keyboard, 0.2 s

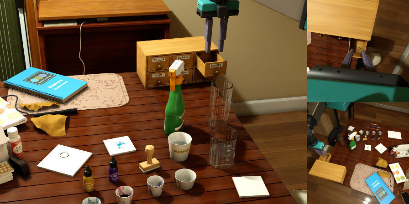R 217 596 1432, 0 100 0, 96 0 26, 35. Camera 750, 1 49 87, 100 -2 0

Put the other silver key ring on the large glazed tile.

> d2 f12 s4
